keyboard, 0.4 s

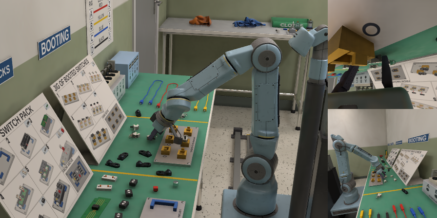R -27 710 1569, -47 84 28, -52 -1 -85, 56. Base. Camera 730, 1 36 93, 100 -2 0

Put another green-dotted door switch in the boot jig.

> f3
